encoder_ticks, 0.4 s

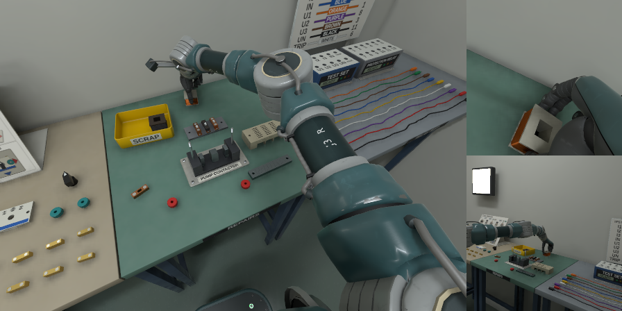R joints 93 11 -110 42 -101 51 -133, 794 -78 30, 0 0 -100, 99 -12 0, 49, tips 15 14 125, 24 78 126, 6 78 125, -10 41 66, -21 39 59. Torso joints 648. Base. Camera 127 -26 483, 59 -20 -79, -32 -95 0
3105,2176,802,2523,903,2628,536,49,15,14,125,24,78,126,6,78,125,-10,41,66,-21,39,59,648,0,0,2048

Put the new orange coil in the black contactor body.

3105,2176,802,2523,902,2628,536,31,16,34,121,23,68,123,6,67,123,-10,41,63,-20,39,56,648,0,0,2048
